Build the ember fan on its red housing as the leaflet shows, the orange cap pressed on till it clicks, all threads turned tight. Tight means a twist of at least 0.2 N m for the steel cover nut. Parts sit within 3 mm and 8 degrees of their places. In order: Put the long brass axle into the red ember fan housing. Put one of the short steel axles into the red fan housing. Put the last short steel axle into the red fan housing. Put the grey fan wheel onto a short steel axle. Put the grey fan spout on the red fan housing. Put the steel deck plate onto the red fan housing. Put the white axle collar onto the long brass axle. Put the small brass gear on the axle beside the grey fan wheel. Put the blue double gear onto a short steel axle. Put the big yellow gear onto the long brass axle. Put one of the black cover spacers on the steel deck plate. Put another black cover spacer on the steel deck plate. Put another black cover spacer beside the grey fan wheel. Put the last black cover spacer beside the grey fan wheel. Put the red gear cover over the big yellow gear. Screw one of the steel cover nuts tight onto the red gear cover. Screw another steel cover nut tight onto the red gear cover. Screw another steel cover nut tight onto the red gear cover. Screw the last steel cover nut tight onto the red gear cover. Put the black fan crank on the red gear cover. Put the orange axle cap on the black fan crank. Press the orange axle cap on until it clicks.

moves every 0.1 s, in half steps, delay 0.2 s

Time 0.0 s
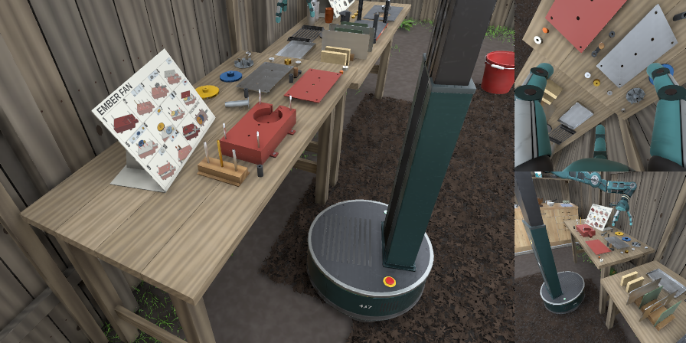C538 R522613646500600500403500523148t500416653i573542653m427542653e537546593

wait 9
R498500501
R493508499503500501500t500506500i495497500m505497500e492464507
R485516492504502503500t500512500i490494500m510494500e486440503
R471526479503508505500t500511500i490494500m510494500
R458536468503514505500t500509500i491495500m509495500
R445548457503518505500t500506500i491495500m509495500
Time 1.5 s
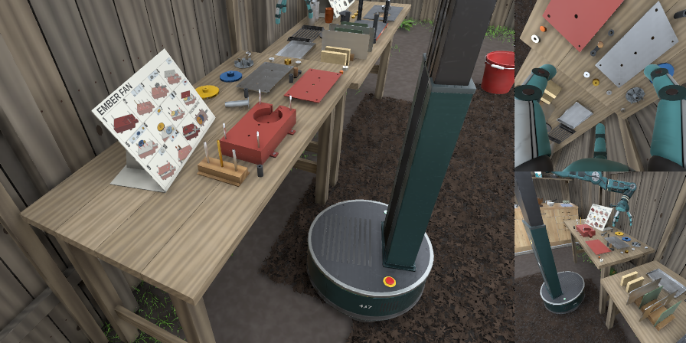C538 R520616645499600501403499524134t500425653i565538653m435538653e535538593

R436554448504522507500t500505500i491495500m509495500
R429554440504524507500t500505500i491495500m509495500
R431552435503526505500t500507500i491495500m509495500
R432550430502528504500t500508500i490494500m510494500
R433544427502528504500t500508500i490494500m510494500
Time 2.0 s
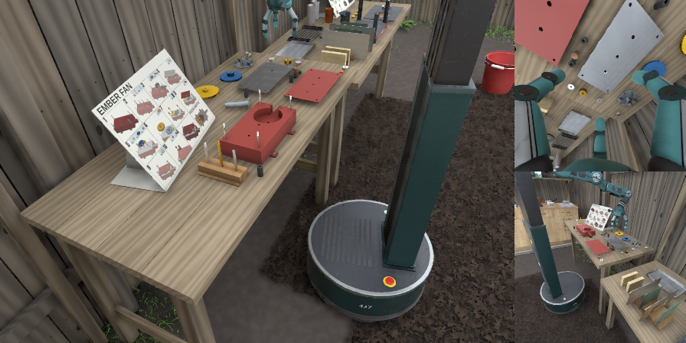C538 R504629632494600505409493542107t500435653i552530653m448530653e526545587

R433540422499528503500t500508500i490494500m510494500
R436536419499530503500t500508500i490494500m510494500
R438532415498532501500t500508500i489494500m511494500
R442526413498532501500t500509500i489494500m511494500
R444526410497532499500t500512500i489493500m511494500
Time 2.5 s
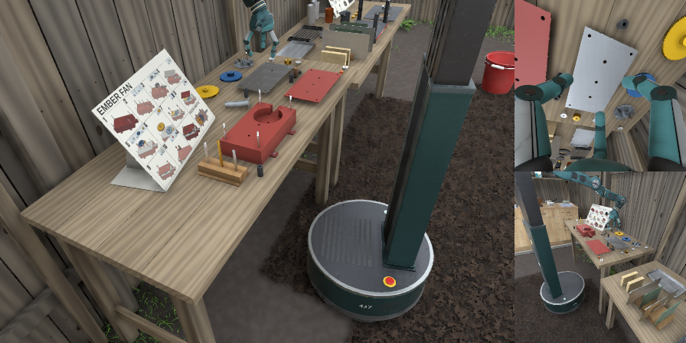C538 R486640612494600508424490564075t500448653i537521653m463521653e518551576

R446520409496532497500t500512500i489493500m511493500
R451516413495530498500t500513499i490494499m510494499
R471508445496518500500t500513499i494497499m506497499
Rt500513500i496498500m504498500
R500500500t500506500i499499500m501499500
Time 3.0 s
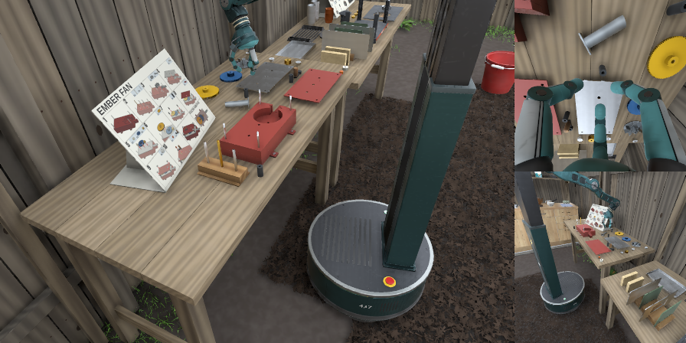C538 R473646588498600506445494583039t500466653i521512653m479512653e511554566

Rt500505498i490494496m510494496
R501500502500500500500t500502500i499500500m501500500
Rt500504499i496498498m504498498
Rt500509497i491495495m509495495
R497500499500502500500t500502500i503502501m497502501
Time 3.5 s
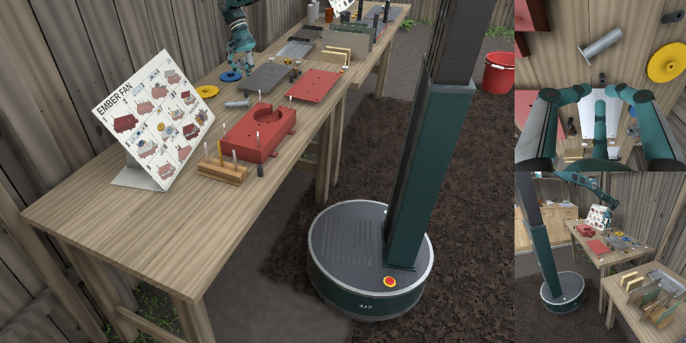C538 R472646588498600506446494584023t500477652i515509651m485509651e511554567

R494502497501504502500t500501500i499500500m501499500
R485504492503506501500t500497503i508504504m492504504
R476504486505510502500
R470506478507514501500t500498501e497524477
R461502473508518502500e500532470
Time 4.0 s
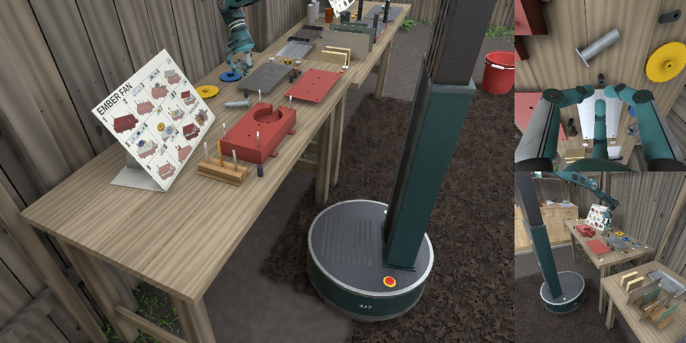C538 R470646587498600507449493586021t500480652i516509651m485509651e510557564

R460506465506522503500e503544464
R458502457506524506500e501546463
R460502447506526506500
R461498437503526505500
R467496427500526504500
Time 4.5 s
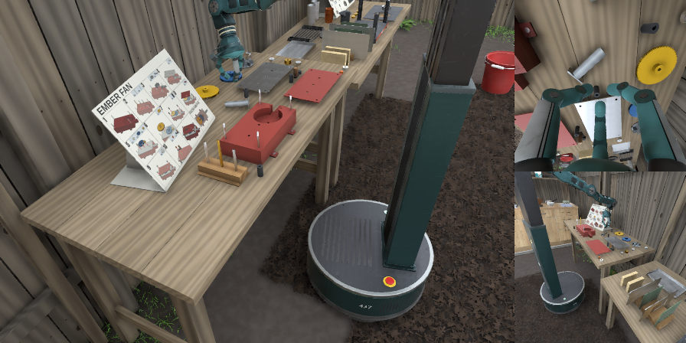C538 R460647578497599514466486593026t500478652i518511653m482511653e511568555

R473492421498526505500
R483490414497526504500
R493486411495526503500
R502484408492524502500
R511482410490522503500
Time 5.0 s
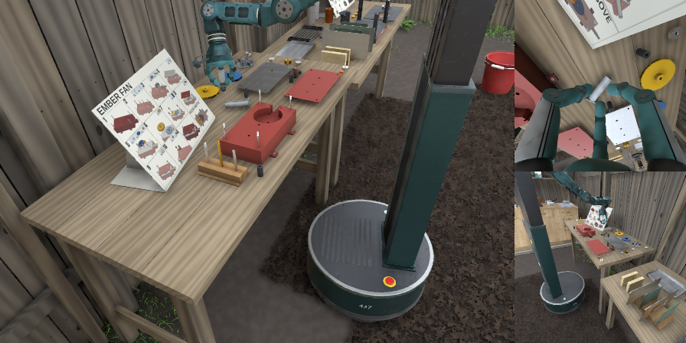C538 R453645557497599515490485598026t500478652i518511653m482511653e515581542

R516480412489518501500
R522480418488516499500
R524482426490514499500
R525484437490510499500
R523486446492508498500
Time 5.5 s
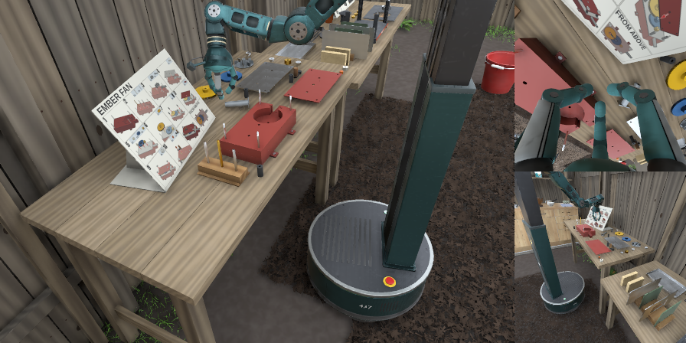C538 R457640534498600506508494599026t500478652i518511653m482511653e523592532

R520488457492506498500
R516492471495504498500
R508494485497502499500
R503498494
hold
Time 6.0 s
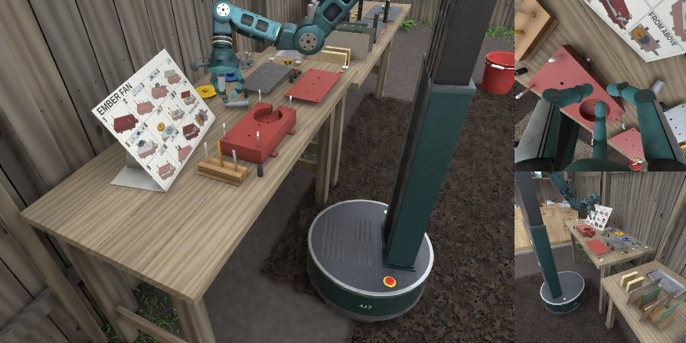C538 R462637522500600500514500599026t500478652i518511653m482511653e528596528

hold
hold
R498500492500502500500
R496500480500504500500
R495500462500508500500
R493500445500512500500
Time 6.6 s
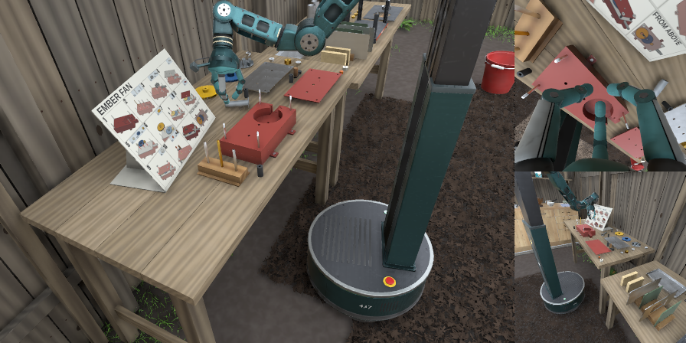C538 R462637519500600500515500599026t500478652i518511653m482511653e527596527

R490498423498516501500
R489498408498518501500
R490498401500520500500
R489500399500520500500
R489500399498520501500
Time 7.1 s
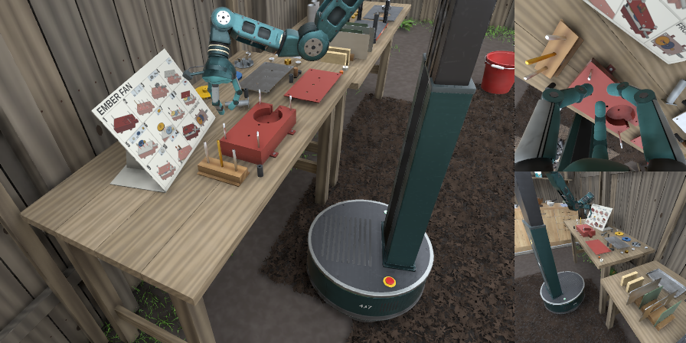C538 R459637499500600500530500595026t500478652i518511653m482511653e528596518

R491500403498520501500
R495506419498516501500
R497512436498512501500
R500514457500510500500
R500510475501506502500
